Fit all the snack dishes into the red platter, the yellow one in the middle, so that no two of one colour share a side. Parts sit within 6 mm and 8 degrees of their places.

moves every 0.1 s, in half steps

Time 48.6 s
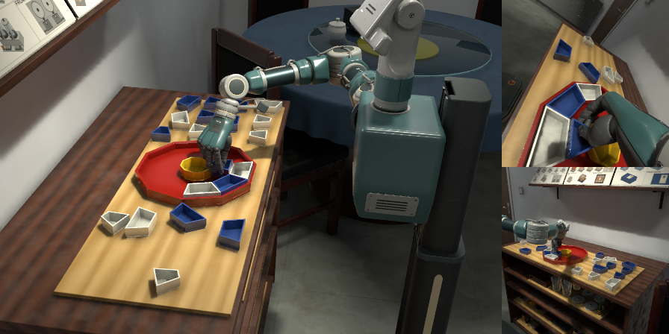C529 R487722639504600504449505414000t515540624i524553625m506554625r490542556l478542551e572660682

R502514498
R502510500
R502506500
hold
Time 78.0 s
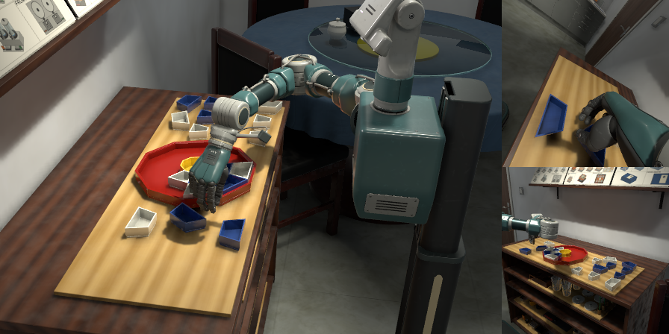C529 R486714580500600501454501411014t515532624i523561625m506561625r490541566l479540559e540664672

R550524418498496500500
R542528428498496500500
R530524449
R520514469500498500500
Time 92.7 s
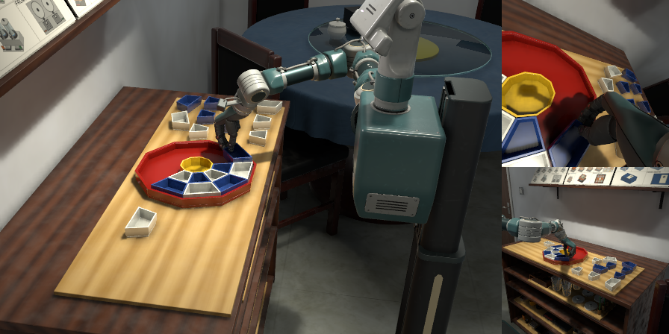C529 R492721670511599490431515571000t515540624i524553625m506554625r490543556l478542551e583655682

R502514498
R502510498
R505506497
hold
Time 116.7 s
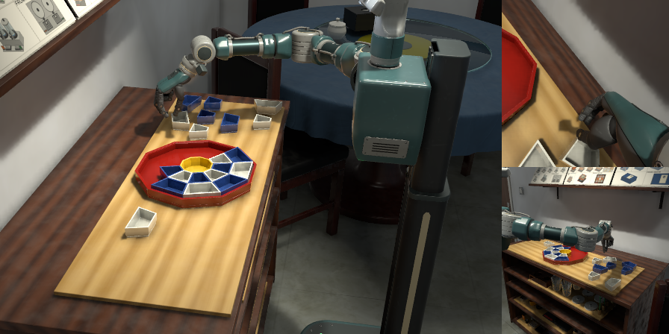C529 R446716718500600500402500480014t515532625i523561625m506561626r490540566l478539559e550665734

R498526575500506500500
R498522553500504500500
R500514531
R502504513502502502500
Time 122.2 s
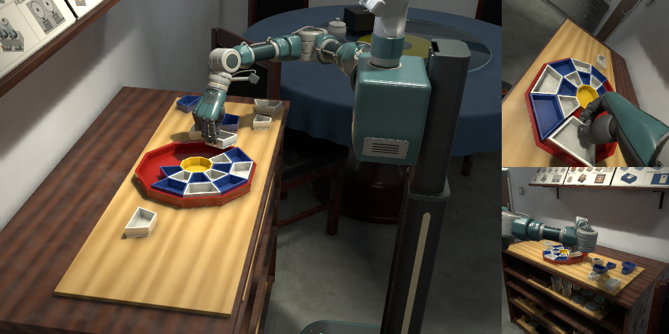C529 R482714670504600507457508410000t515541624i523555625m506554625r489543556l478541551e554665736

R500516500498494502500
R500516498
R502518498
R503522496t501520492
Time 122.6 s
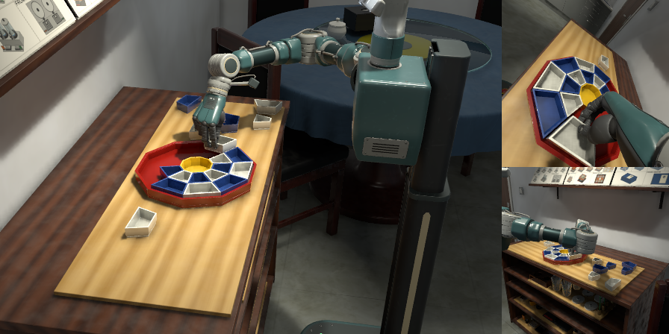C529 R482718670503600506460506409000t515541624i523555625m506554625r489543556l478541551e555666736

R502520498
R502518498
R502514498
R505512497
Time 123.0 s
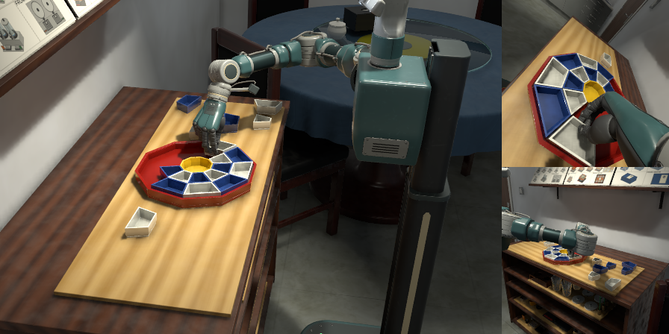C529 R482723670503600506460506409000t515541625i523555625m506554625r489543556l478541551e555668736

hold
R502502498
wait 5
R502500498
hold
hold
Rt500510497i499495498m500495498
R502498498t501500500i500499500m500499500
Rt500499500i500501500m500501500
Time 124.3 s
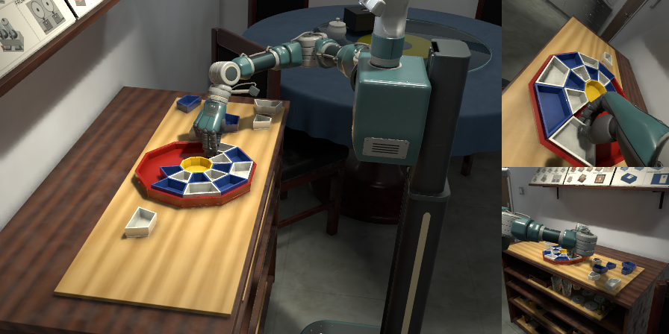C529 R482724670503600506460506409000t515540625i523555625m506554626r489543556l478541551e555668736

R502496498t500499500i500502500m500502500
R502488498t500499500i500502500m500502500
R500476500t500498500i500503500m500503500
R498462510500498500500t500493500i500506500m500506500r500500503l500499503
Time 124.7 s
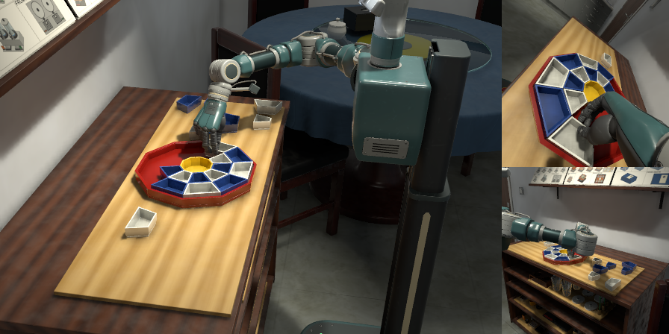C529 R482721670503600506460506409004t515538625i523558626m506557626r489543556l478541551e555667736

R497454526500492500500t500494499m500505499r500499504
R493460558500484502500i500502500r500498507l501498506
R488472585498478502500l501499504
R485486601496472499500r500501504l501500502e506492503
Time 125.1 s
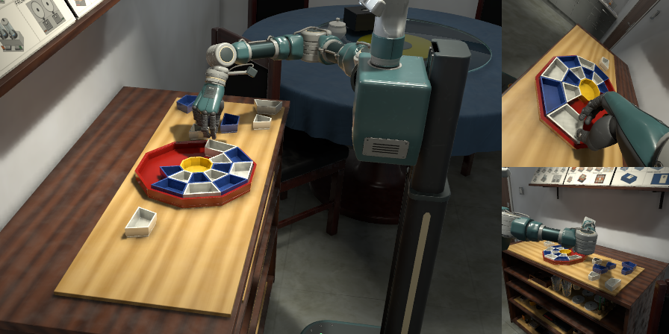C529 R481714679502600505467506406014t515532624i523562626m506562625r490541561l478540555e558665737

R482496607498470500500r500500502l500500502e496492499
R482500608498470502500r500500502
R484500609498470502500
R482506608498470500500l501500502
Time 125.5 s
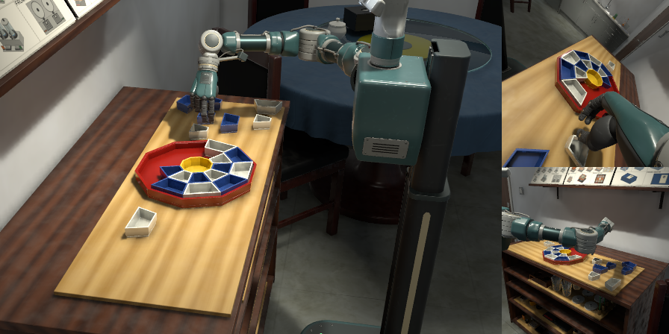C529 R476713706500600502491502400014t515532624i523561626m506562625r490541565l478539558e555664736

R482516607500470500500r500499501
R484524597500472500500
R487528583500476500500
R491522557500482500500
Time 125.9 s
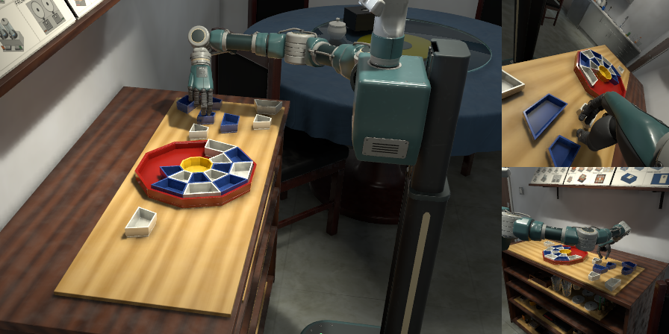C529 R472718727500600499511499401014t515532624i523561626m506562625r490540566l479539560e544666730

R498514534502490500500
R501506514
R502502502504498499500
hold
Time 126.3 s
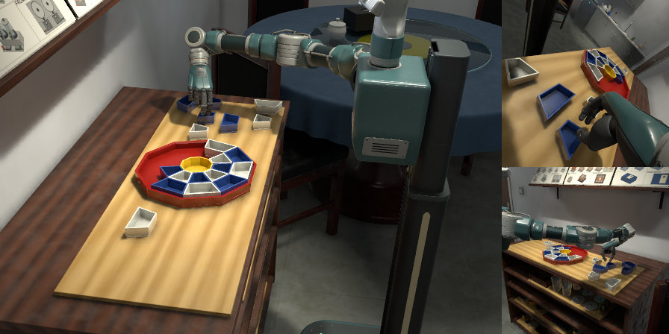C529 R472720732500600500516500401014t515532624i523561626m506562625r490540566l479539560e539666727

hold
hold
R505504497
R505510497
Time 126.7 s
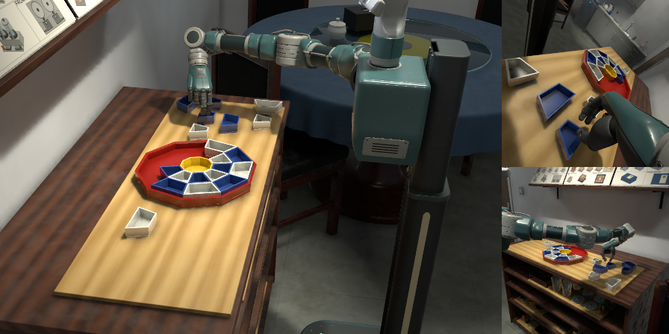C529 R472720732500600500516500401014t515532624i523561626m506562625r490540566l479539560e539666727

R505516495
R503520494
R503520496
R503518496500500502500t500502500i500497500m500498500
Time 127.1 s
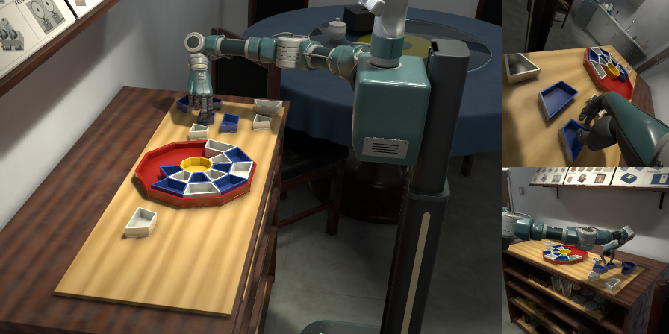C529 R472724732500600500516500401014t515532624i523561626m506562625r490540566l479539560e539668726

R503512496t500504500i500495500m500496500
R503506496i500494499
Rt500504500i500494499m500496500
Rt500503500i500495500m500496500
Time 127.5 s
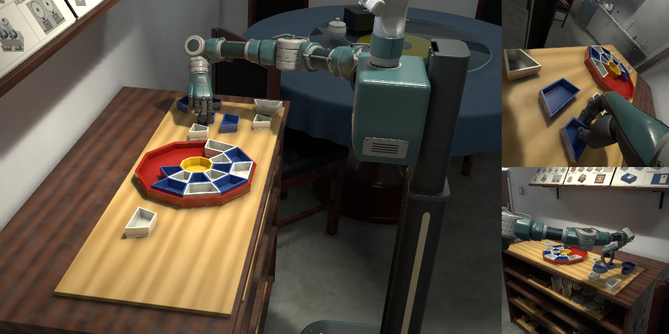C529 R472727732500600500516500401007t515535624i523556625m506558625r490540566l479539560e539669726

R502498498t500503500m500496500
Rt500504500i500501500m500496500
Rt500499500m500496500
R503496496t500504499i499496499m500499499
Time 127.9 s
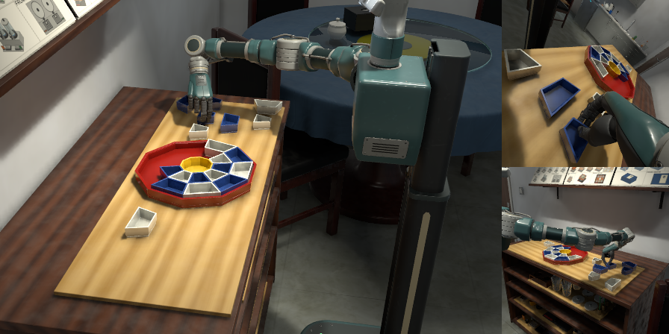C529 R472726732499600500516500401002t515538625i524555625m506554626r490540566l479539560e539669726

R503488496t501511496i499492498m500496497r500500498l500500498
R503476496t502519492i498489496m500493495r500500497e496484501
R503454494500502500500t502520492i498490496l501500497
R503436493500504500500m499492496r500500497
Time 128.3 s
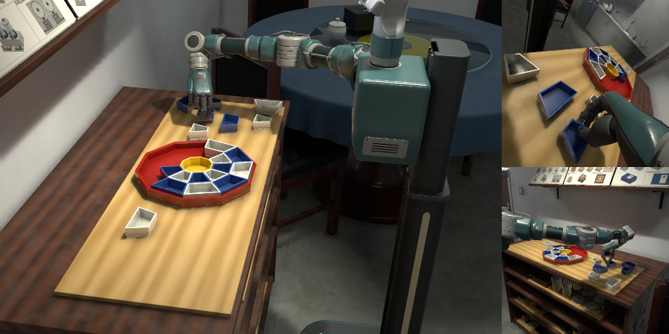C529 R472722732500600500515500401000t515539624i524552625m507553624r490540563l479539557e540666727

R505436483500512500500r500500497l501501498
R503446472500520500500i497490496l500500498
R505466462500528500500r500500497l500500498
R504484456500534500500
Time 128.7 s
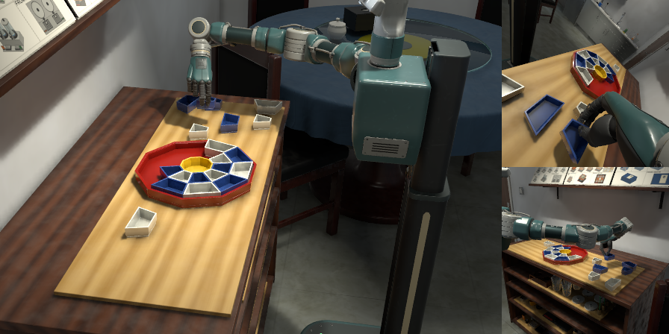C529 R472711727500600500502500400000t515539624i523552625m506553624r490540560l479540555e546663732

R505496454500538500500t503519493r500501497l500501498
R503496454500538500500
R503498454500536500500e539496518
R503498452500536502500r500501498l500501498
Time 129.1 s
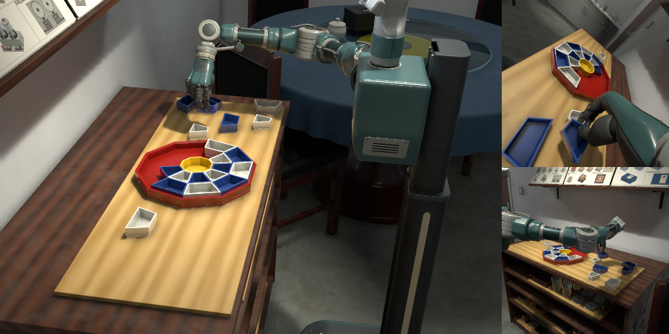C529 R472710717501600501475501403000t515539624i523552625m506553624r490541558l478541553e556663737

R503498454500538502500
R503498454500538500500
R503498454500536500500r500502499
R503498454500536500500
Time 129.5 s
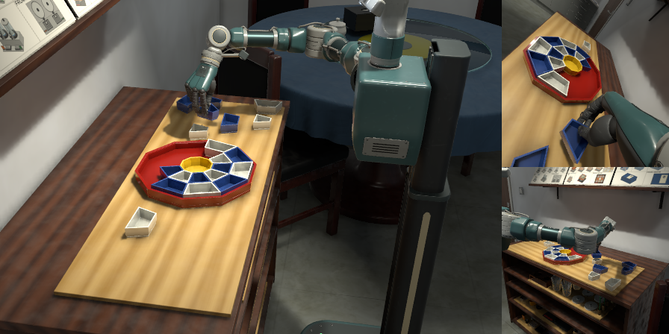C529 R472710708501600502449502414000t515539624i523552625m506553624r490542556l478541551e562662739

R505498454500536500500
R503498452500536502500
R503498454500536502500
R503498454500538500500
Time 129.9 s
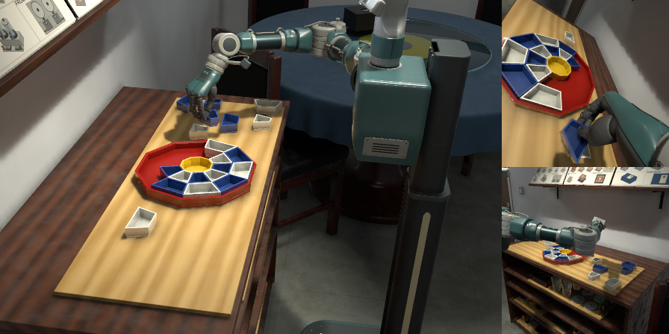C529 R473710699501600502430502428000t515539624i523552625m506553624r490543556l478541551e566662741

R503498454500538500500
R503498452500536500500
R503498452498536500500e492494499
R503498454498536500500e483492495
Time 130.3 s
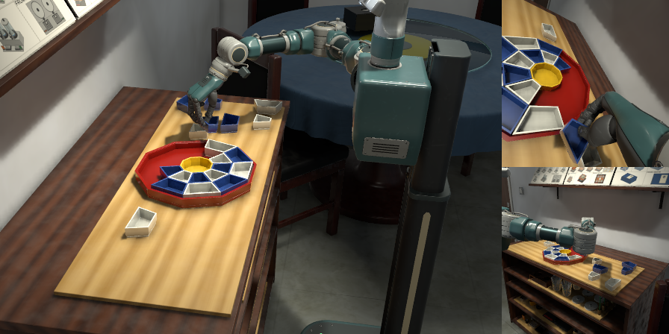C529 R473710689501600501412502453000t515539624i523552625m506553624r490543556l478541551e565661740

R503498454500536500500m500493497e481498494
R505500454500538500500
R503500452500538500500
R503500454500536498500
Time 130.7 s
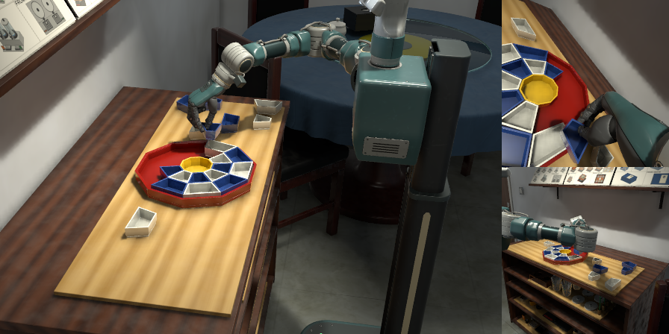C529 R473710679502600501402502478000t515539624i523552625m507554625r490543556l478541551e559661738

R503500454500536498500
R503504454500536500500
R502510458500534500500
R503514464500530500500
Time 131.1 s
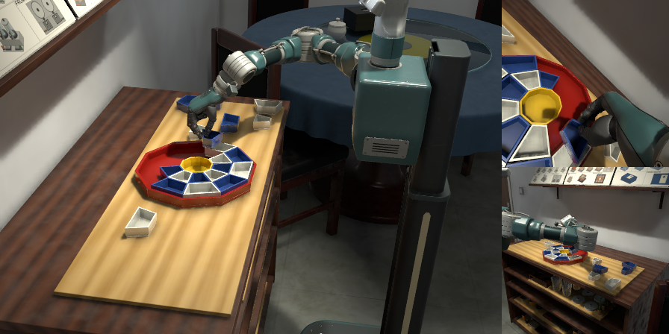C529 R473711670502600500400502504000t515539624i523552625m507554625r490543556l478541551e550664734

R503512474500520500500
R503508482500512500500
hold
hold
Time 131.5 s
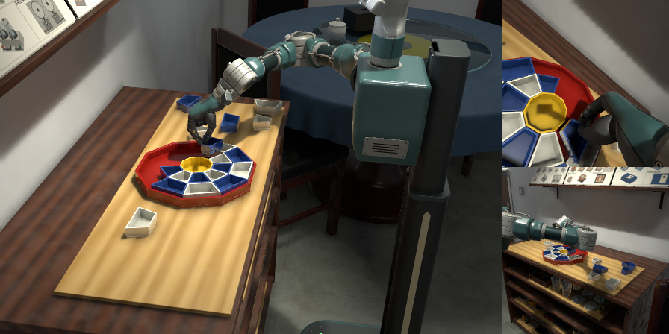C529 R474714666502600500401502515000t515539624i523552625m507554625r490543556l478541551e545666731

hold
hold
hold
R500502498498506498500
R498504500494512497500
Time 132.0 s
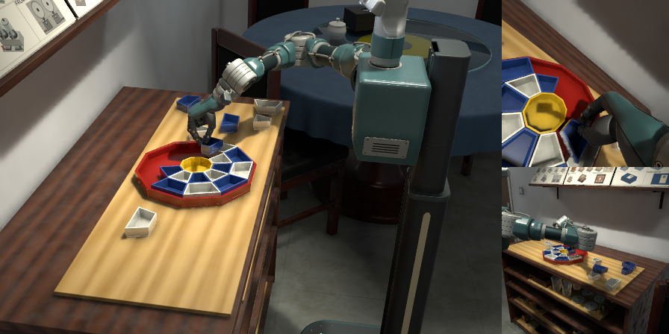C529 R474714666503600499402504518000t515539624i523552625m507554625r490543556l478541551e545667731

R498508500494514497500
R500512500494512497500
R500516500496508497500
R500516498t504518492
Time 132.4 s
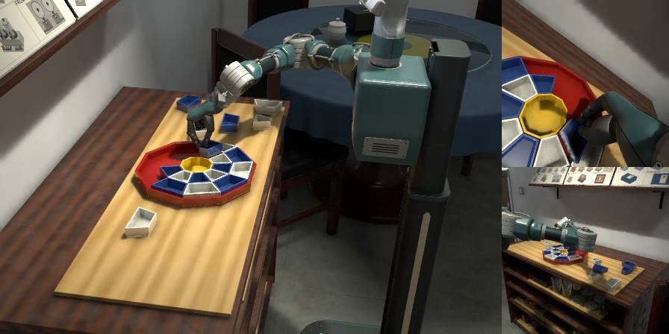C529 R473717667505600495403506525000t515539624i523552625m507554625r490543556l478541551e545668730

R501518496
R503520496
R502522498e502502500
R502520498
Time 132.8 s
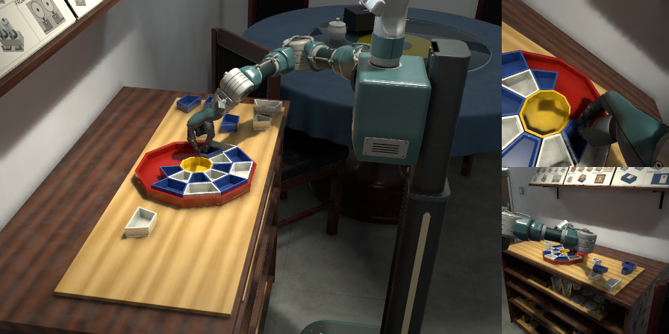C529 R473722667505600495403506525000t515539624i523552625m507554625r490543556l478541551e545670730

R503514496
R505510495
R503504496
R503502496
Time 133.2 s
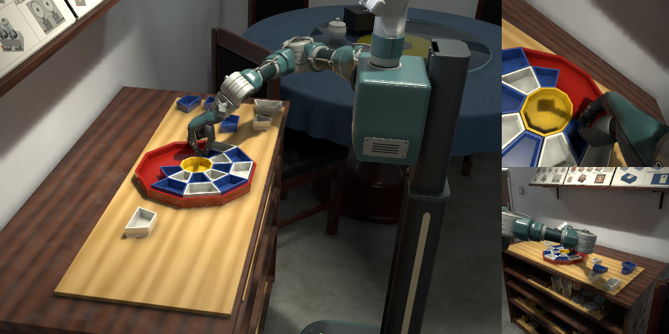C529 R474724666505600495403506525000t515539624i523552625m507554625r490543556l478541551e545670730

hold
hold
Rt503514495i498492496m499494497
R502498498t501505499i499497499m500498499
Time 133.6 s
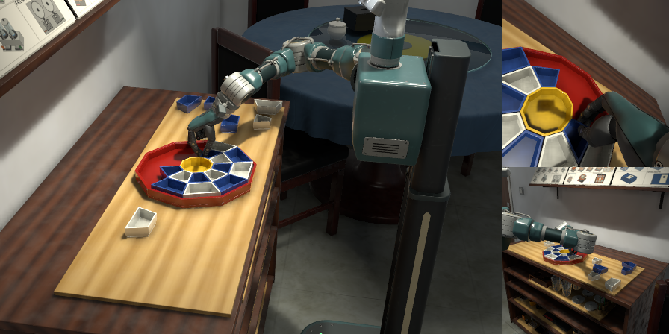C529 R474724666505600495403506525000t515539624i523552625m506554625r490543556l478541551e545670730

R502496498t500499500i500501500m500501500
R502494498t500499500i500502500m500502500
R500488498t500499500i500502500m500502500
R502478500t500498500i500502500m500503500
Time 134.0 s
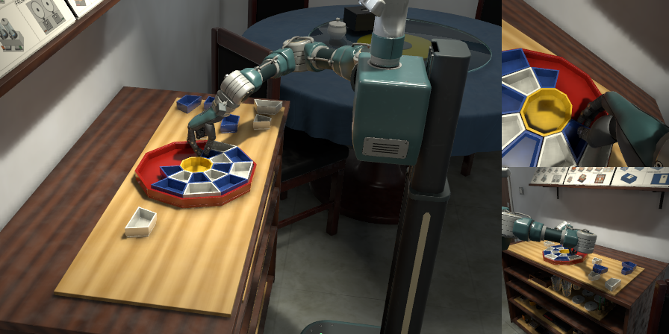C529 R474723666505600495403506525003t515537624i523554625m506556625r490543556l478541551e545670730

R510462510t500495500i500506500m500505500r500499501l500499501
R522454526502498500500i500507500r500499502l500499504
R535462553t500497500r500498506l500499503
R547474576502496502500m500502500r500499504l501499506
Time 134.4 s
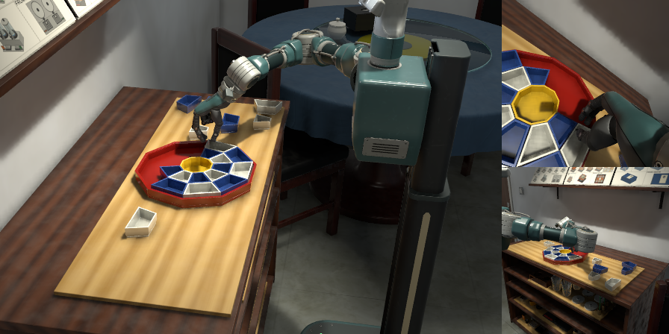C529 R477715673505600496403506524013t515532624i523561625m506560625r490542558l478540554e551666734

R556488590502496502500r500497504
R558496592504496503500r500498503l501499504
R558500592r500499503l500500502
R558498594502498502500r500500502
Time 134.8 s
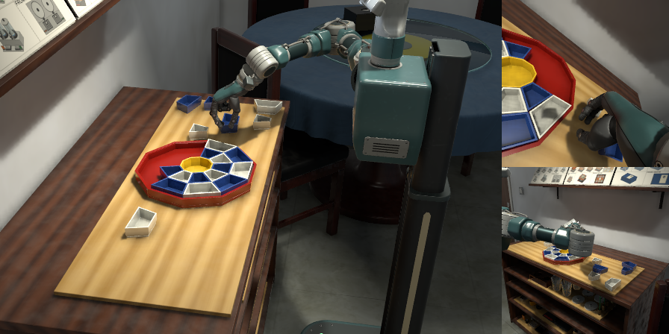C529 R491713695503600497402503522014t515532624i523562625m507562625r490539564l478539559e576660743

R560498595502496502500r500500502l500500501
R560500595504496503500r500500502
R558508594r500501501
R556516592502498500500r500501501
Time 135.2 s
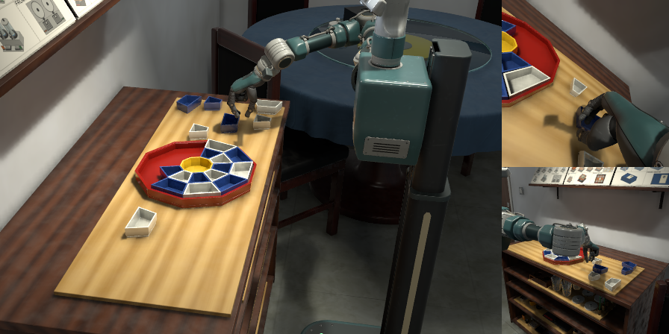C529 R503714716501600499402501519014t515532624i523562625m506562625r490540565l478539560e600652743

R552524583502496500500e578476486
R546528572502498502500e562482483
R531522551502498502500
R521514530
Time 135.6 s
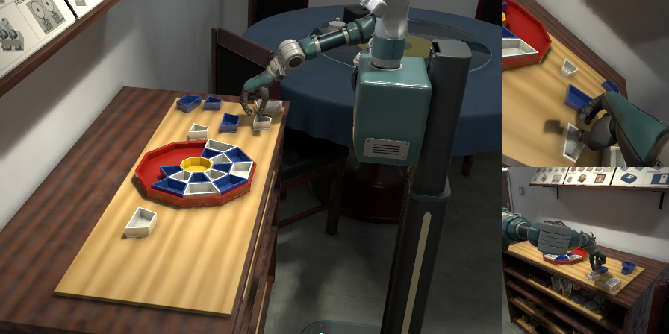C529 R511719729500600500402500517014t515532624i523562625m506562625r490540566l478539560e613647740

R508504512
hold
R500500498
hold
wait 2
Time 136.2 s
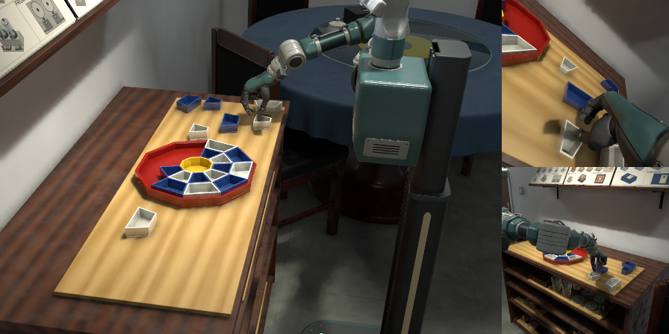C529 R512720731500600500402500517014t515532624i523562625m506562625r490540566l478539560e614646740

R503504496
R503510496500502500500
R501516496
R501520496
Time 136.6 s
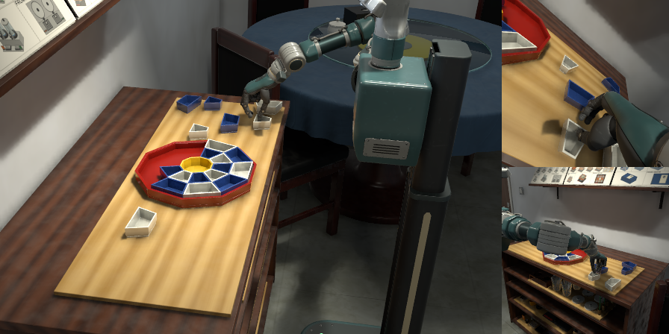C529 R512722731500600500402500518014t515532624i523562625m506562625r490540566l478539560e614647740

R501522496
R501518496t500502500i500497500m500498500
R500512498t500504500i500495500m500496500
R502506498t500504500i500495500
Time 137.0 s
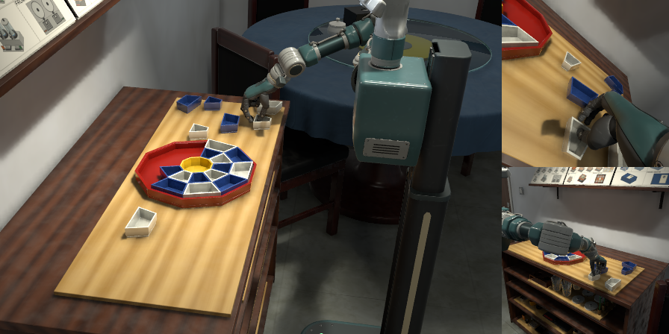C529 R512726731500600500402500518009t515535624i523558626m507559625r490540566l478539560e612647740

R502502498t500504500i500494500m500496500
Rt500504500i500494500m500496500
Rt500504500i500494499m500496500
Rt500504500i500499499m500496500
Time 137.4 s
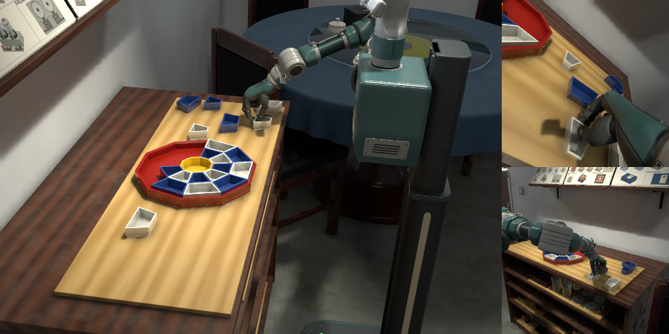C529 R512727731500600500402500518002t515537625i524553626m507555625r490540566l478539560e612647740

Rt500499500m500495500
R500498498t501507498i499495499m500498499r500500499l501500499
R500488498t502515494i498491497m499495496r500500497l501500497
R501476496t502522491i497489496m499493495
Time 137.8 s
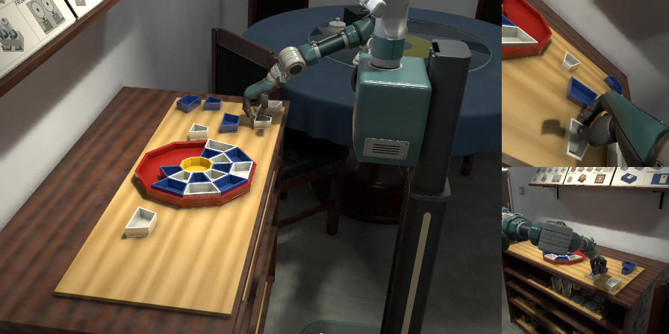C529 R512725731500600500402500518000t515539624i524552625m506554625r490540564l479539558e612647740

R499454494r500500497
R494438487i498490496m499492496r500500497l500500498
R479438470t503519492l501500498
R463448450r500500497l501501498
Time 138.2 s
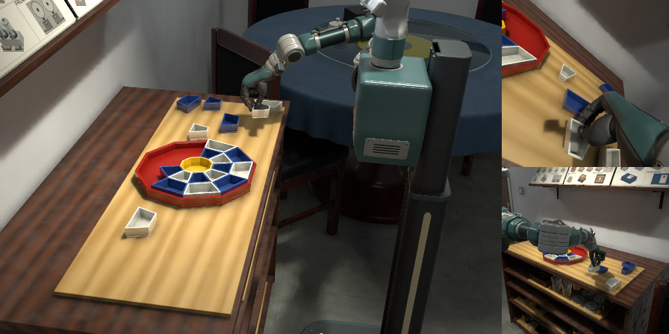C529 R509713727500600500402500518000t515539624i524552625m506554624r491540561l479539555e613647740

R444468429r500500497l500501498
R434484418
R431494412i497490496r499501497l500500498
R431498412e392532510
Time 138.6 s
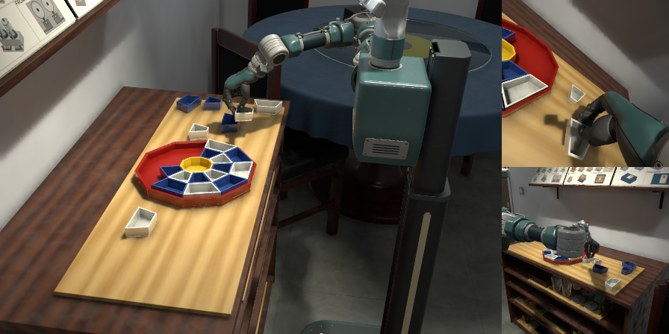C529 R495710710501600500402501518000t515539624i524552625m506554624r490540558l479540553e596654744

R431498412500498500500l500501498
R433496414
R435500413r500502499
R433498412
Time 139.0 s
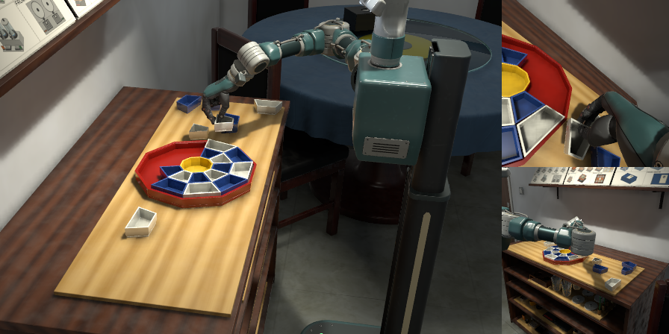C529 R482710694501600500401501517000t515539624i524552625m506554624r490541557l478541552e571660742

R433498412500498500500
R433498414
R433498414e399512451
R433498412500500500500
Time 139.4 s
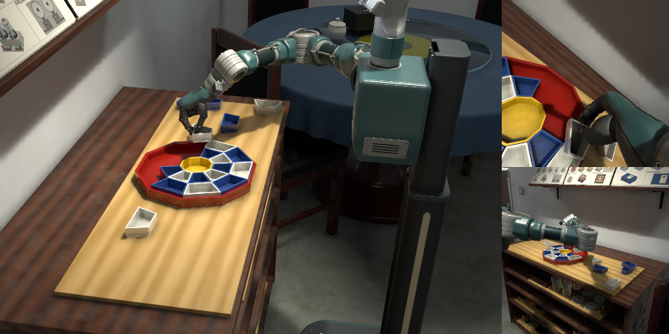C529 R465710674501600500401501516000t515539624i524552625m506554624r490542556l478541551e548665733

R433500412
R435504415500498500500
R441510422500498500500
R449514434
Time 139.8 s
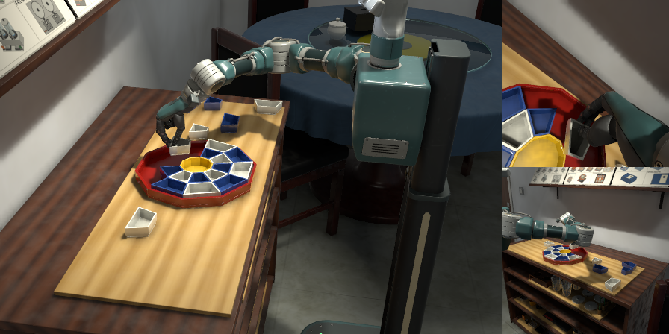C529 R451712656503600500401503515000t515539624i524552625m506554624r490542556l478541551e530668719

R466512453i497489495r500501499l500501499e463506458
R479506472e478498476
R492502486
R499500494500500500500
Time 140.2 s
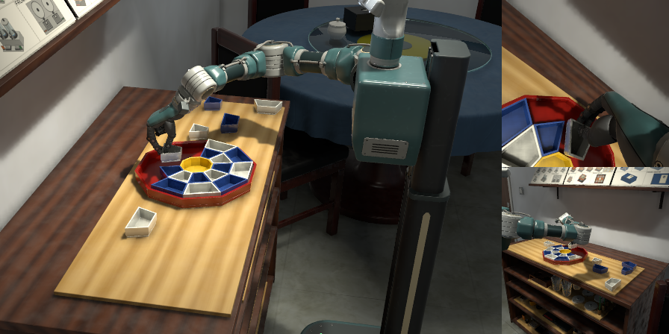C529 R447714651502600500401502515000t514539624i524551625m506554624r490543555l478542551e524668712

hold
hold
hold
R500500500496506499500
R500504502492512499500
